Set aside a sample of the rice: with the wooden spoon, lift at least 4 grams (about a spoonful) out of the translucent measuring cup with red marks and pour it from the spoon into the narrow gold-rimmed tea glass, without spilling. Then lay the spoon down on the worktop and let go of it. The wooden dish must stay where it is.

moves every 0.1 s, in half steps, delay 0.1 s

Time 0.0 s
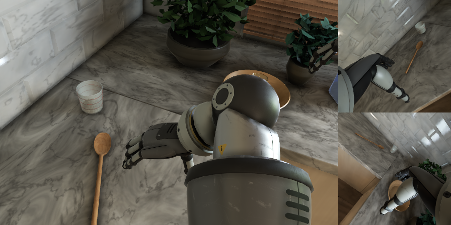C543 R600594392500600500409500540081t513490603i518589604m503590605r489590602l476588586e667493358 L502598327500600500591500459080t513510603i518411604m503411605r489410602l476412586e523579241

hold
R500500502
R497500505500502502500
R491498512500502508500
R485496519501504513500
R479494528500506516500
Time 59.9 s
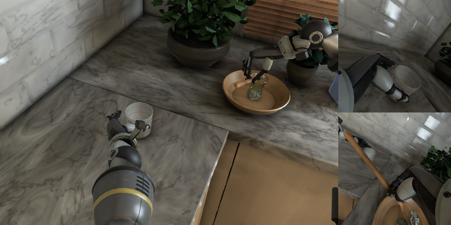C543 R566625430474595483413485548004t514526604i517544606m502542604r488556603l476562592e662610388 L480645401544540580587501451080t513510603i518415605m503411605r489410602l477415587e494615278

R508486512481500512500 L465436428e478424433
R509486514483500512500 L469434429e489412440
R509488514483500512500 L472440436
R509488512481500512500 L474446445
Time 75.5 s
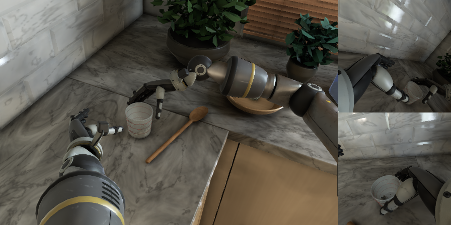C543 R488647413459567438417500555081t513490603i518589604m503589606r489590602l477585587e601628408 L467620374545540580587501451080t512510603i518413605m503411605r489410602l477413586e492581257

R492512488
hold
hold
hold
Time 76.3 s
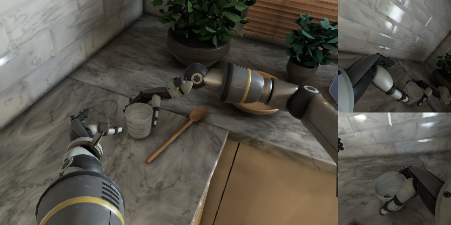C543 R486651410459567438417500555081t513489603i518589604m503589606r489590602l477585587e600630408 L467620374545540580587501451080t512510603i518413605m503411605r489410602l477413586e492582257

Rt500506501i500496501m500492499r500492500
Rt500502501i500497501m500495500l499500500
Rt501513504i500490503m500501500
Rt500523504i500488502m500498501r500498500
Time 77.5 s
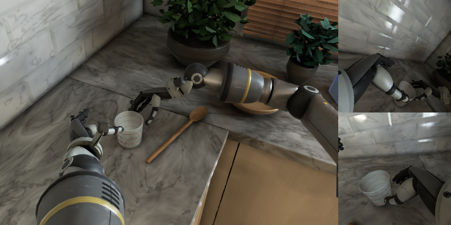C543 R486651410459567438417500555049t513510605i517571606m503571605r490572602l478572593e600630408 L467620374545540580587501451080t512510603i518413605m503411605r489410602l477413586e492582257

hold
R500488500
R500474502m500501500
R493460505500504502500
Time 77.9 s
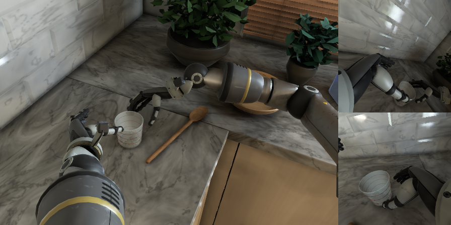C543 R486650410459567438417500555066t512500604i517579606m503579605r490579602l477577591e600629408 L467620374545540580587501451080t512510603i518413605m503411605r489410602l477413586e492582257

R483452511498508502500
R466464521498516500500e469482499
R448480531500524500500
R436492537500528500500
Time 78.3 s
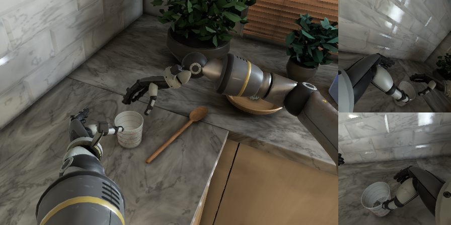C543 R482641413455566440421501561066t513500604i517579606m503579605r490579602l477577591e596626408 L467620374545540580587501451080t512510603i518413605m503411605r489410602l477413586e493581257

R434500538500532500500
R434500538502532500500
R434500538502532500500
R431500540500532500500
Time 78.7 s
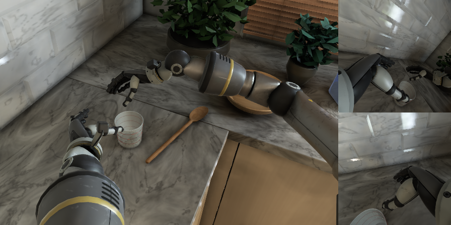C543 R467640421443567452436501577066t513500604i517579606m503579605r490579602l477577591e583626406 L467620374545540580587501451080t512510603i518413605m503411605r489410602l477413586e492582257

R431502540500532500500
R434508536500532500500e424484464
R439516533500530500500
R457528525502520500500
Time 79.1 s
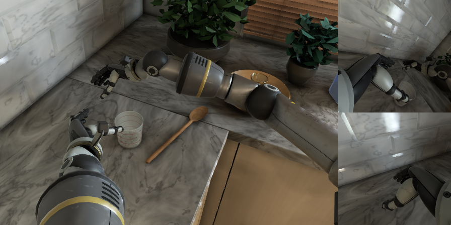C543 R452641430433567466456501590066t513500604i517579606m503579605r490579602l477577591e567623399 L467620374545540580587501451080t512510603i518413605m503411605r489410602l477413586e493581257

R478544514502510500500
R494544507
R498532502500502500500
R500518500
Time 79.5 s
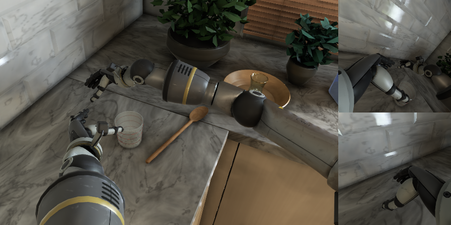C543 R446648434430567473465500594066t513500604i517579606m503579605r490579602l477577591e558625394 L467620375545540580587501451080t512510603i518413605m503411605r489410602l477413586e493582257

hold
hold
hold
hold
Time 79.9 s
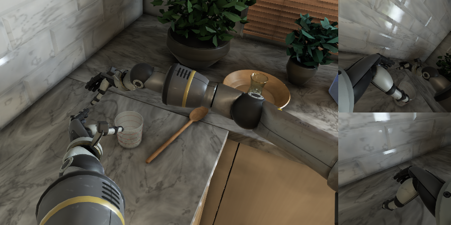C543 R446651434430567474465501594066t513500604i517579606m503579605r490579602l477577591e558626393 L467620374545540580587501451080t512510603i518413605m503411605r489410602l477413586e493581257

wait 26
R516484500500496502500t500497500i500503500m500503500r500503500l499505498
R535468498497494503500t500494500i500506500m500506500r500506500l500506498
R549456499497492505500t500491500i500507500m500509500r500509500l499509496
R556450496497488505500t500492499i500507499m500508500r500508500l500508496
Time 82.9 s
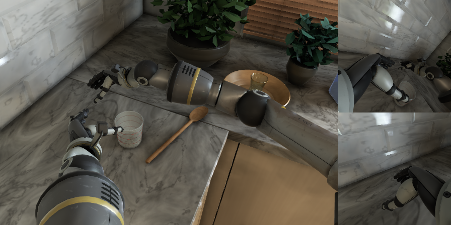C543 R450647434430565472463501593072t512497604i517582606m503581605r490582603l477580590e563626397 L467620374545540580587501451080t512510603i518413605m503411605r489410602l477413586e493581257

R567446493496486507500e579486539
R574444488494484507500e586484536
R579450477494482509500e589490531
R578466463494480509500i500501500
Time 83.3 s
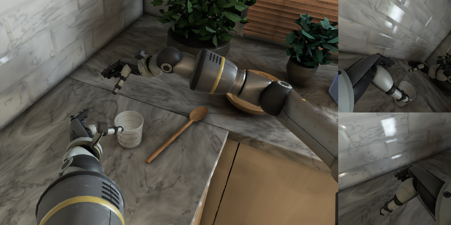C543 R464635432430561463454501589081t512489603i517588604m503589605r489590602l477587586e581623405 L467620374545540580587501451080t512510603i518413605m503411605r489410602l477413586e493581257

R577484450494482509500
R573498441496482509500
R563506441496484507500
R551510446494486507500
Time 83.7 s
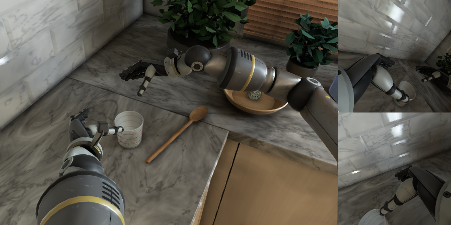C543 R481631421431555452443500582081t512489603i517589604m503589605r489590602l477587586e601623409 L467620374545540580587501451080t512510603i518413605m503411605r489410602l477413586e493581258

R541510454495488505500
R533508464497492503500
R519504480
R506502493500498502500
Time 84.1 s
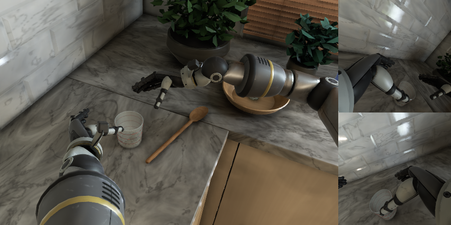C543 R491632410433550445436500577081t512489603i517589604m503589605r489590602l477587586e614622409 L467620374545540580587501451080t512510603i518413605m503411605r489410602l477413586e493581257

hold
hold
hold
hold
R500500500
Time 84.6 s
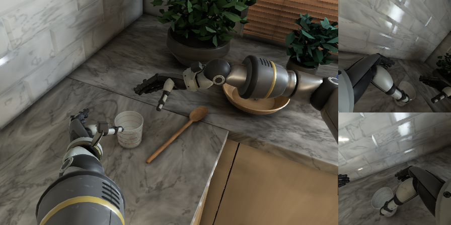C543 R492632410433550444436500577081t512489603i517589604m503589605r489590602l477587586e614622409 L467620374545540580587501451080t512510603i518413605m503411605r489410602l477413586e493581257

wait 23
R498504500
R492522492
R481544485
R474556480e478514499
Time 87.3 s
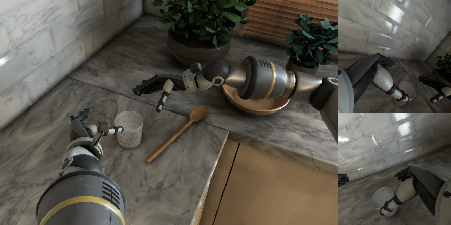C543 R491634409433550445436500577081t512489603i517589604m503589605r489590602l477587586e613623409 L467620374545540580587501451080t512510603i518413605m503411605r489410602l477413586e493581257

R469560474
R467548472500498500500
R467538472
R472526477
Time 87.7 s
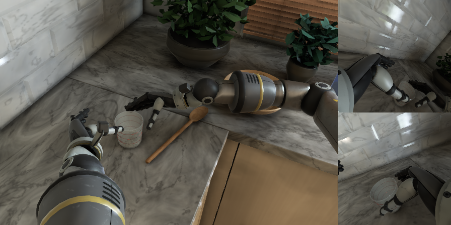C543 R484646404434550444435500576081t512489603i517589604m503589605r489590602l477587586e607627408 L467620374545540580587501451080t512510603i518413605m503411605r489410602l477413586e493581258

R480518481
R488508489 Le495508495
hold
hold
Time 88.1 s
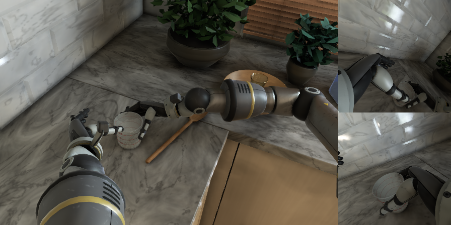C543 R480650400434550444435500576081t512489603i517589604m503589605r489590602l477587586e603631408 L467620374545540580587501451080t512510603i518413605m503411605r489410602l477413586e492582257

hold
hold
hold
hold
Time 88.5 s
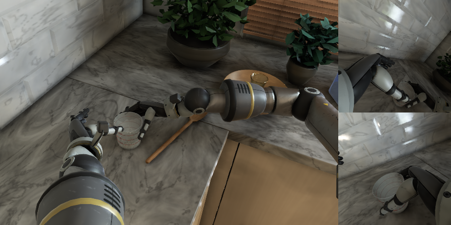C543 R480650400434550444435500576081t512489603i517589604m503589605r489590602l477587586e603631408 L467620374545540580587501451080t512510603i518413605m503411605r489410602l477413586e492582257

hold
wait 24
Rt500502501i500498501m500498500r500498500l500499501
Rt500505501i500495501m500495500r500494500l500496502
Rt500509501i500491501m500492500r500491500l500494503
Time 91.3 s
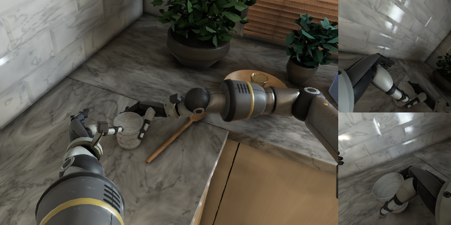C543 R480650400434550444435500576081t512490603i517587605m503587605r490588603l477586587e603631408 L467620374545540580587501451080t512510603i518413605m503411605r489410602l477413586e492582257

Rt500501500i501500500m500495500r500495500l500494503
Ri500503500m500495500r500496500l500500501
Rt500499501i500498500m500501500r500495500l500499500
Rt500513503i500489501m500497500r500497500l500498501
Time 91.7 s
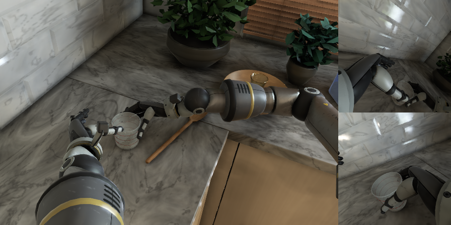C543 R480650400434550444435500576080t512492604i518587605m503581605r490582603l477582589e603631408 L467620374545540580587501451080t512510603i518413605m503411605r489410602l477413586e492582257

Rt501527503i500482502m500494500r500497500l500497501
Rt501534501i500483500m500492500
Ri499484501
Rt501530500i499480500m500492500r500497500l500498501
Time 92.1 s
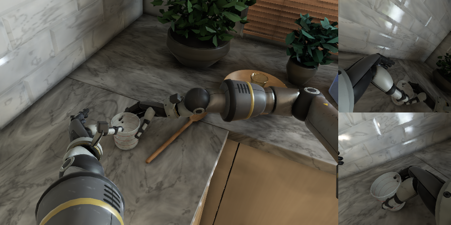C543 R480650400434550444435500576067t512500606i518580606m503579605r490578603l477579590e603631408 L467620374545540580587501451080t512510603i518413605m503411605r489410602l477413586e492582257

Rt501529499
Rt501528499
hold
hold
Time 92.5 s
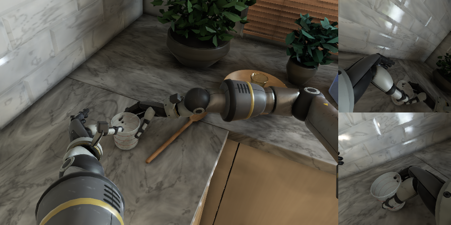C543 R480650400434550444435500576066t512500606i517580606m503578606r490576602l477577591e603631408 L467620374545540580587501451080t512510603i518413605m503411605r489410602l477413586e492582257

hold
R500498500
R500484500
R500466500
R500452500
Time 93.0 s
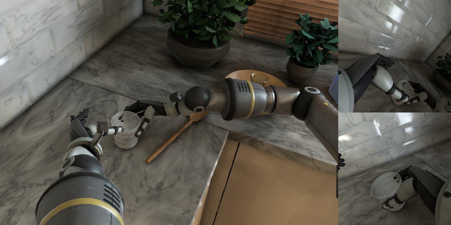C543 R480647400434550444435500576066t512500606i517580606m503578606r490576602l477577591e603630408 L467620374545540580587501451080t512510603i518413605m503411605r489410602l477413586e492582257

R500450500
R500468500
hold
hold
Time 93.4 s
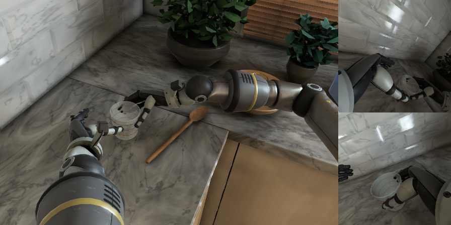C543 R480640400434550444435500576066t512500606i517580606m503578606r490576602l477577591e602628408 L467620374545540580587501451080t512510603i518413605m503411605r489410602l477413586e492582257

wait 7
Rt503528500
hold
hold
hold
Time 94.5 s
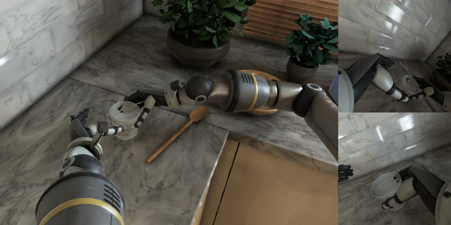C543 R480640400434550444435500576066t513500606i517579606m503578606r490575603l477577591e602628408 L467620374545540580587501451080t512510603i518413605m503411605r489410602l477413586e492582257

hold
hold
hold
hold
hold
hold
Rt501528500i500480500
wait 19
Rt501527500m501493500
hold
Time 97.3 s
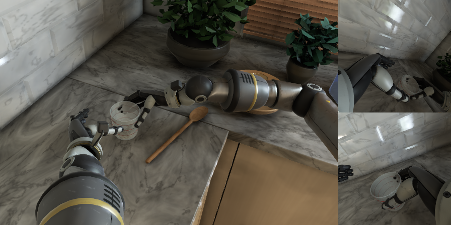C543 R480640400434550444435500576066t512499606i518579606m503578606r490575603l477577591e602628408 L467620374545540580587501451080t512510603i518413605m503411605r489410602l477413586e492582257

hold
hold
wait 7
R492500508500506500500t503527500i499480499
R483500519500512498500
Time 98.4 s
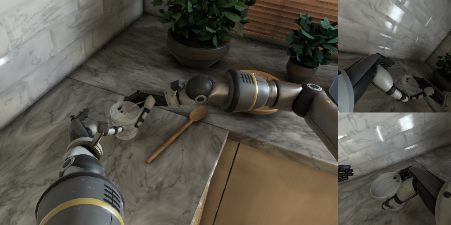C543 R480640400434550444435500576067t512499606i518579606m504578606r490575603l477577591e602628408 L467620374545540580587501451080t512510603i518413605m503411605r489410602l477413586e492582257

R473500529500516498500
R465498537498520500500e466502496
R457500544498524500500
R452500550500526498500
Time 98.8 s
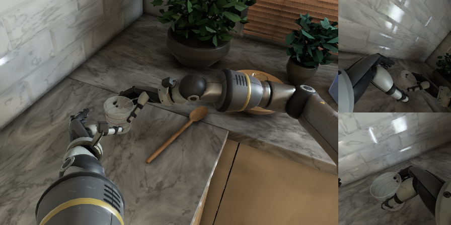C543 R473640408427550453446501584066t513499606i518579605m504578606r490575603l477577591e594629407 L467620374545540580587501451080t512510603i518413605m503411605r489410602l477413586e492582257

R448500556500528498500
R448498558498530498500
R446498557498532498500
R446500555500532498500
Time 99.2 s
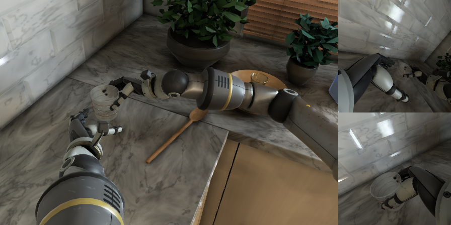C543 R463640419421551467463502593066t513499606i518579605m504577606r490575603l477577591e584631405 L467620374545540580587501451080t512510603i518413605m503411605r489410602l477413586e492582257

R449504554500530500500e429494471
R452510550500528500500e431492470
R465524535500520498500
R481542518500512498500t501526500i499480500m500494500
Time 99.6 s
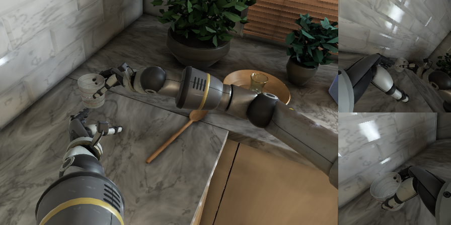C543 R451641432416552485484503599066t513499606i518579605m504577606r490575603l477577591e568630398 L467620374545540580587501451080t512510603i518413605m503411605r489410602l477413586e492582257

R494538509
R500528502
R500518500t501527499i499479499m500493499r500499500l500499500
R500512500
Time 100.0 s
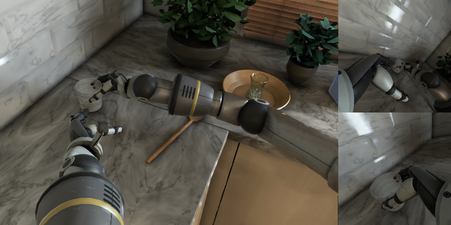C543 R449649434416552490490503599067t513499606i517579605m504577606r490575603l477577591e565633396 L467620374545540580587501451080t512510603i518413605m503411605r489410602l477413586e492582257

R500506500
R500502500
Rt500526500i500482500m500495500
Rt500525500i500483500m500496500
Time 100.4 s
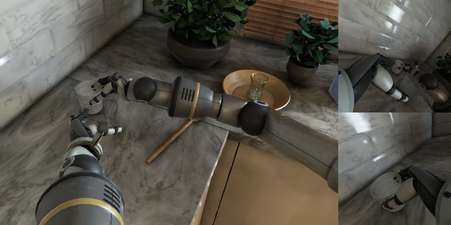C543 R449650434416553490490503599066t513498605i517578605m503577605r490574603l477575591e564634395 L467620374545540580587501451080t512510603i518413605m503411605r489410602l477413586e492582257

Rt500523500
Ri500483500
hold
Rt501522501i500484500
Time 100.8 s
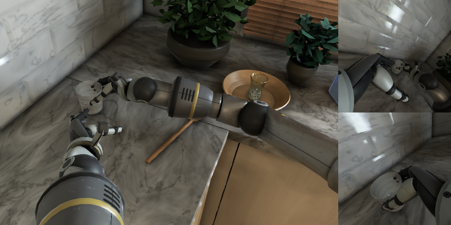C543 R449650434416553490490503599067t512498605i517578605m503577605r490574603l477576591e564634395 L467620374545540580587501451080t512510603i518413605m503411605r489410602l477413586e492582257

Rt502521501m500496500
hold
Rt502520501i499485500
hold
Rm500497500
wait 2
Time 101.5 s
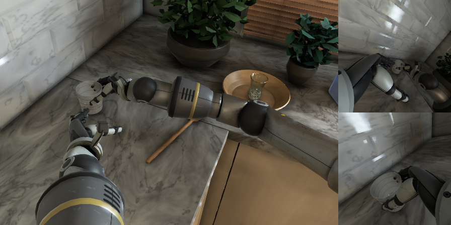C543 R449650434416553490490503599067t512498605i517578605m503577605r490574603l477576591e564634395 L467620374545540580587501451080t512510603i518413605m503411605r489410602l477413586e492582257

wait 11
Rt501515501i500489501
Rt500505501i500496501m500499500
Rt500499500i500501500m500501500
Rr500501500l500501500
Ri500501500m500501500r500502500l500502500
Rt501500500i500501500m500501500
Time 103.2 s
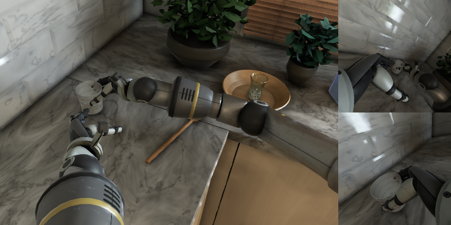C543 R449650434416553490490503599071t512496605i517579605m503578605r490574603l477576591e564634395 L467620374545540580587501451080t512510603i518413605m503411605r489410602l477413586e492582257

Rt501498500i500503500m500503500r500504500l500503499
Rt501495499i500507499m500509500r500509500l500506497
Rt500495499i500507499m500511500r500513500l500507497
Rt500496499i500506499l500506497
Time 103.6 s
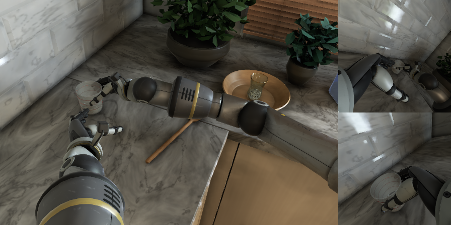C543 R449650434416553490490503599076t513494604i517583605m503581606r490579603l477579590e564634395 L467620374545540580587501451080t512510603i518413605m503411605r489410602l477413586e492582257

Rl500506497
Rl499506497
hold
hold
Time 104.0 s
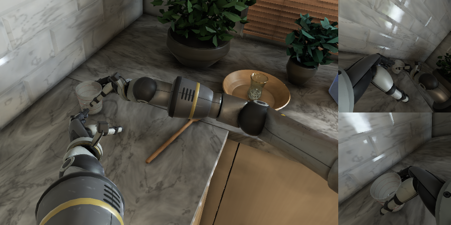C543 R449650434416553490490503599081t513490603i517589604m503590606r490589603l477585587e564634395 L467620374545540580587501451080t512510603i518413605m503411605r489410602l477413586e492582257

hold
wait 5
R502498500
R516488502
R530474505
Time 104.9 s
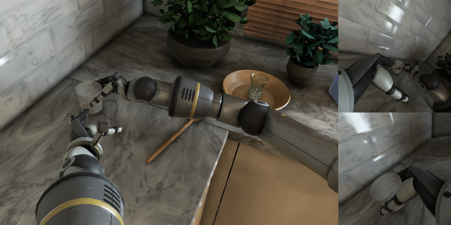C543 R450649434416553490490503599081t512490603i517589604m503590605r490589603l476588586e566634396 L467620374545540580587501451080t512510603i518413605m503411605r489410602l477413586e492582257

R544462506
R552450506
R554436508e553472530
R550424507e547464527
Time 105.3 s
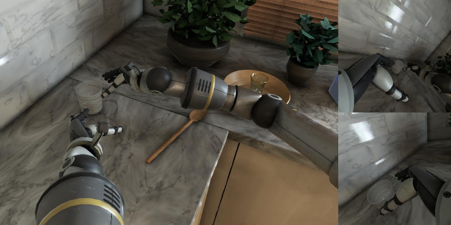C543 R461638436415552490490503599081t512490603i517589604m503590605r490589603l476588586e577630402 L467620374545540580587501451080t512510603i518413605m503411605r489410602l477413586e492582257

R542424505e535466518
R534428504
R526440504
R518458502
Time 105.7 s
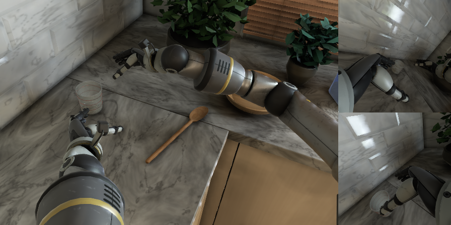C543 R469623437415552490490503599081t512490603i517589604m503590605r490589603l476588586e583624405 L467620374545540580587501451080t512510603i518413605m503411605r489410602l477413586e492582257

R508476502
hold
hold
R500500500
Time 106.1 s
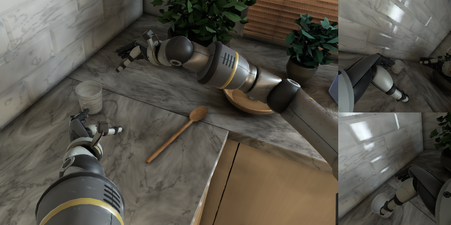C543 R470620437416553490490503599081t512490603i517589604m503590605r490589603l476588586e583623406 L467620374545540580587501451080t512510603i518413605m503411605r489410602l477413586e492582257

hold
hold
hold
hold
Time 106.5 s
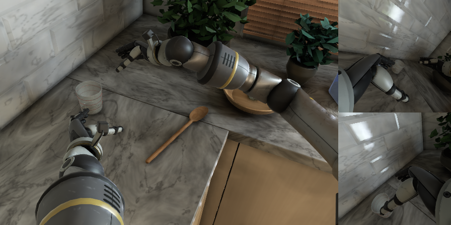C543 R470620437416552490490503599081t512490603i517589604m503590605r490589603l476588586e583623406 L467620374545540580587501451080t512510603i518413605m503411605r489410602l477413586e492582257

hold
hold
hold
hold
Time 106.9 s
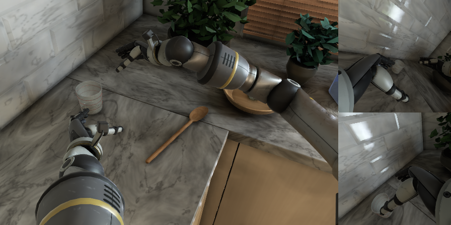C543 R470620437416552490490503599081t512490603i517589604m503590605r490589603l476588586e583623406 L467620374545540580587501451080t512510603i518413605m503411605r489410602l477413586e492582257

done
